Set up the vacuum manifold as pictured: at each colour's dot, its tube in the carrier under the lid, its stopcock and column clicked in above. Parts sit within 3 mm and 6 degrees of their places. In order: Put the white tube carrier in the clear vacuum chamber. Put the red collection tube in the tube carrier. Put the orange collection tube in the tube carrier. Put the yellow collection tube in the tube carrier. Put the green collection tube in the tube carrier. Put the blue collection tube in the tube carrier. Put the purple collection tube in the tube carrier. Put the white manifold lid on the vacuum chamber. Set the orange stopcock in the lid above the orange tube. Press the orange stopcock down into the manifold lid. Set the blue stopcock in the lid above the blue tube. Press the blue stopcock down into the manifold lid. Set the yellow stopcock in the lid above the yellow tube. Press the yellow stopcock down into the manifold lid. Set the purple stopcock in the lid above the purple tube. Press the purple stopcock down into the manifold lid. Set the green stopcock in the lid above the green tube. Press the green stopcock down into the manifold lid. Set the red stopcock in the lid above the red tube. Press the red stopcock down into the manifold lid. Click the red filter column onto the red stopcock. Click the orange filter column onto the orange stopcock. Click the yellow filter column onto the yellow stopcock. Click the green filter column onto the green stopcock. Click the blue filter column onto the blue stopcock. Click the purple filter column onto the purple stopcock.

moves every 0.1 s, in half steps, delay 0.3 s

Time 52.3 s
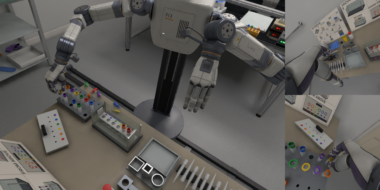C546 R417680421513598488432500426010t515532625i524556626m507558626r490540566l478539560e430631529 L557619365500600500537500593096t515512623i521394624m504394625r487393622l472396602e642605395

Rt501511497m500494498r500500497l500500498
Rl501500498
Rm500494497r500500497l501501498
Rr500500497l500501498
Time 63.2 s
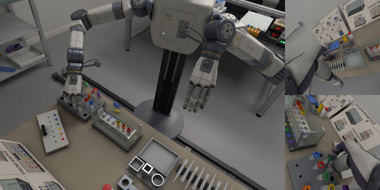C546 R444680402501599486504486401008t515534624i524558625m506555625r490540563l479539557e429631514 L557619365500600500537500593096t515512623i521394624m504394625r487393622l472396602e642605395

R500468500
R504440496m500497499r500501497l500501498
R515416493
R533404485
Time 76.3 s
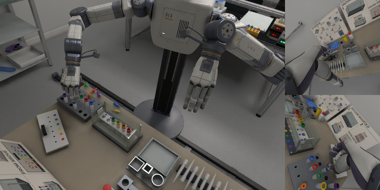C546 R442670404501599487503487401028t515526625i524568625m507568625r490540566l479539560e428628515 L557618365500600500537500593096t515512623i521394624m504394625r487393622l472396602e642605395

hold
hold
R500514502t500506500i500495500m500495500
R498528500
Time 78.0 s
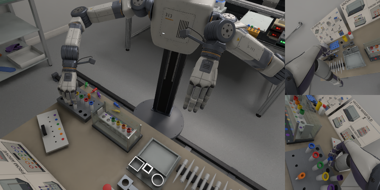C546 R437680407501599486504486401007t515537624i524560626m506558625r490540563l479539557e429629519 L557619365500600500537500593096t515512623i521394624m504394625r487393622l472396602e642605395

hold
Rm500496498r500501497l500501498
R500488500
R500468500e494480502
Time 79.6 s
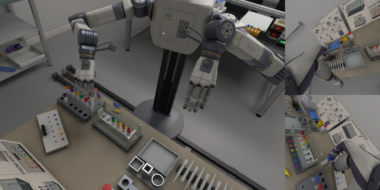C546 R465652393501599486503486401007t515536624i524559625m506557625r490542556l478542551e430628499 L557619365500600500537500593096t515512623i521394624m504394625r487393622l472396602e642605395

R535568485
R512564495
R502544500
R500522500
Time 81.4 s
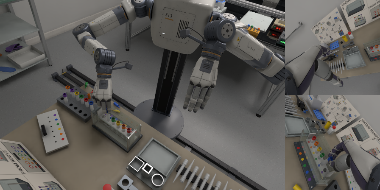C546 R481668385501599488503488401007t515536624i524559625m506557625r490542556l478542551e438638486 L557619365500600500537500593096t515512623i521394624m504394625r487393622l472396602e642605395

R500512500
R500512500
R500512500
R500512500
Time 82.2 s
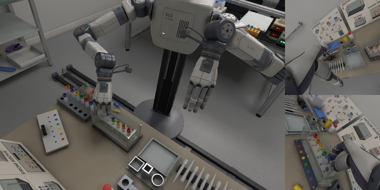C546 R481672385501599488502488401007t515536624i524559625m506557625r490542556l478542551e439640487 L557619365500600500537500593096t515512623i521394624m504394625r487393622l472396602e642605395

R500512500
R500512500
Rt500511496i498492497r500501500
hold
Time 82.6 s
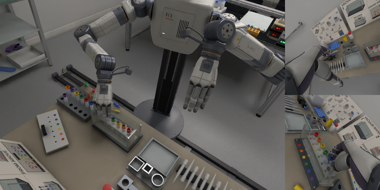C546 R481675385501599488502488401007t515536624i524559625m506557625r490542556l478542551e439641487 L557619365500600500537500593096t515512623i521394624m504394625r487393622l472396602e642605395

hold
R500502500t501509498i499494498m500498499
Rt500503500i500498500m500499500
R500500500t500499500i500501500m500501500
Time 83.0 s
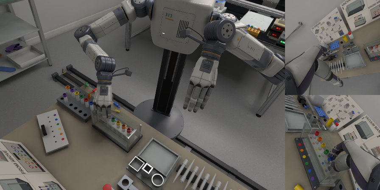C546 R481676385501599488503488401007t514536624i524559625m506557625r490543556l478542551e439641488 L557619365500600500537500593096t515512623i521394624m504394625r487393622l472396602e642605395

R500496500t500497500i500503500m500503500
R500486500i500503500m500503500
R500476500
R500468500t501499500m500502500r500499502l500499501
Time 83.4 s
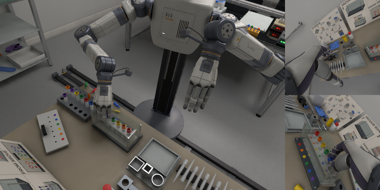C546 R481677385501599488502488401009t514535625i524559625m506558625r490543556l478542551e440642488 L557619365500600500537500593096t515512623i521394624m504394625r487393622l472396602e642605395

R500466500t501499500m500502500r500498503l500498504
R500476500t501499500r500497504l501497504
Rr500499506l501498505
Rt500499500r500500504l500500503
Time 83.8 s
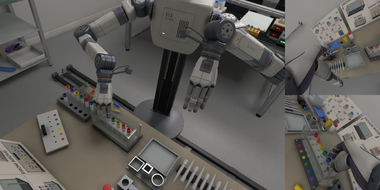C546 R481673385502599488502488401014t514532624i524562625m506561625r490543556l478542551e439640487 L557619365500600500537500593096t515512623i521394624m504394625r487393622l472396602e642605395

Rr500500502l500500503
Rr500500502
R490492505t500494500i500506500m500506500r500500502l501500502
R473478514r500500502e483478517
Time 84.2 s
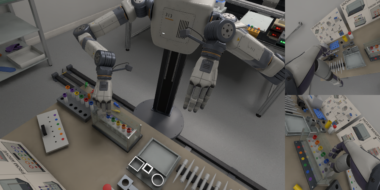C546 R481670385501599488502488401016t515531624i524562625m506562625r490541563l478539556e439639486 L557619365500600500537500593096t515512623i521394624m504394625r487393622l472396602e642605395

R448470526502500504500r500500502
R424476540505500506500l500500501
R410484549507500509500
R401492552507500511500
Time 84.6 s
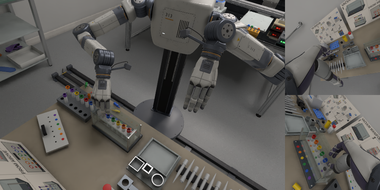C546 R478668386501599488502488401025t515527624i524566625m506567625r490541565l479539559e437637488 L557619365500600500537500593096t515512623i521394624m504394625r487393622l472396602e642605395

R401500552505500510500
R401506552505500510500
R403510552507500511500
R403514552507500511500
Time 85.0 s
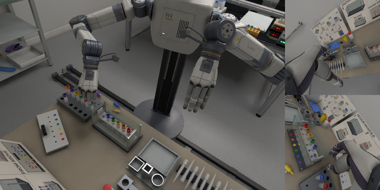C546 R462664395496600492503492400028t515525624i524568625m506568625r490541566l479539560e431631499 L557619365500600500537500593096t515512623i521394624m504394625r487393622l472396602e642605395

R404520550507500511500
R406528550505500508500
R418534543505500508500
R441538531
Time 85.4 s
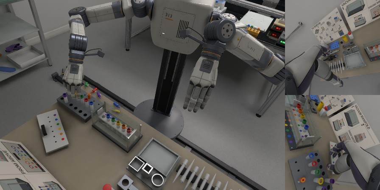C546 R442666406488599496504496400028t515525624i524568625m506568625r490541566l479539560e428625513 L557619365500600500537500593096t515512623i521394624m504394625r487393622l472396602e642605395

R466530517
R485518507
Re498490502
hold
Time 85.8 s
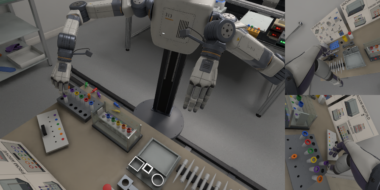C546 R426672415483599499504500400028t515525624i524568625m506568625r490541566l479539560e427622522 L557618365500600500537500593096t515512623i521394624m504394625r487393622l472396602e642605395

hold
hold
R500514500t500505500i500495500m500495500
R500526500
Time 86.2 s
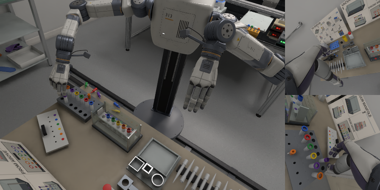C546 R424674416483599499504500400028t515525624i524568625m506568625r490541566l479539560e427621522 L557619365500600500537500593096t515512623i521394624m504394625r487393622l472396602e642605395

R500530500t500505500i500494500m500495500
R500526500t500504500i500494500m500495500
Rt500504500i500494500m500495500
Rt500504500i500494500m500495500
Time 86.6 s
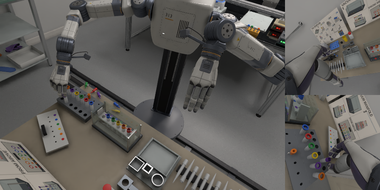C546 R424677416483599499504500400020t515529624i524564626m506564625r490541566l479539560e427622522 L557619365500600500537500593096t515512623i521394624m504394625r487393622l472396602e642605395

R500500500t500504500i499494500m500495500
Rt500499500i499497500m500497500
Rt501506499i499497499m500498499r500500499
Rt501512497i499496498m500497498r500500497l500500497
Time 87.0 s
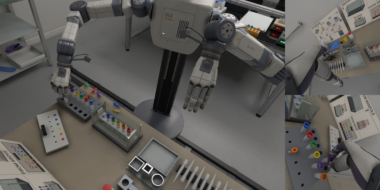C546 R424680416483599499504500400011t515533625i524557626m506559626r490541566l479539560e427623522 L557619365500600500537500593096t515512623i521394624m504394625r487393622l472396602e642605395

Rt502516495i499495497m500496497l501500497
Rt501514495i499494497m500495497r500500497
Rt501514495i498491497m499492497r500500497l501501498
Rt501513496l501500498
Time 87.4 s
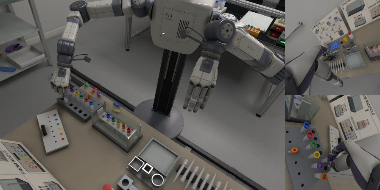C546 R424680416483599499504500400009t515534625i524557626m506558626r490541564l478539558e427623522 L557619365500600500537500593096t515512623i521394624m504394625r487393622l472396602e642605395

Rr500500497l500500498
Rm500493497r500500497l500500498
hold
R500490500r500501497l500501498
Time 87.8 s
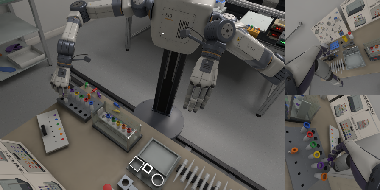C546 R424680416483599499504500400008t515534624i524556626m506557625r490540561l479540555e427623522 L557619365500600500537500593096t515512623i521394624m504394625r487393622l472396602e642605395

R500470500
R508448497
R525432488i499493497r499501499l500501499
R548428476
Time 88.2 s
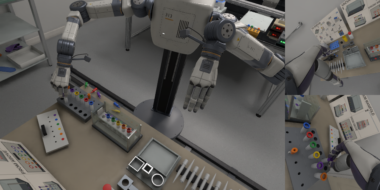C546 R424679416483599500504500400008t515534624i524556626m506557625r490541558l479540553e427623522 L557619365500600500537500593096t515512623i521394624m504394625r487393622l472396602e642605395

R567432465
R579442460i498493498r500501499l500501499
R584452457
R586458455
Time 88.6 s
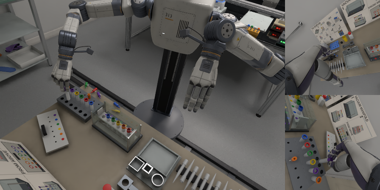C546 R430666413483599499504500400008t515534624i524556625m506557625r490542557l478541552e427621520 L557618365500600500537500593096t515512623i521394624m504394625r487393622l472396602e642605395

R588462455
R590466455
R592472453
R594482454500502500500
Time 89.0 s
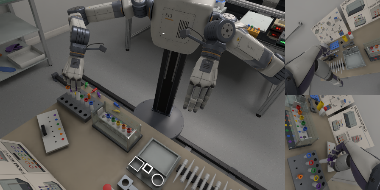C546 R447656404483599499504500400008t515534624i524556626m506557625r490543556l478542551e428623508 L557619365500600500537500593096t515512623i521394624m504394625r487393622l472396602e642605395

R592496453e533508416
R579520460e531512434
R557548471
R531564485498500500500
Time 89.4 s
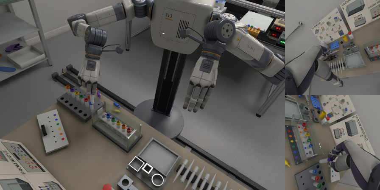C546 R465651395483599500503500400008t515534624i524556626m506557625r490543556l478542551e432626490 L557619365500600500537500593096t515512623i521394624m504394625r487393622l472396602e642605395

R513562493
R502542498
R500520500
hold
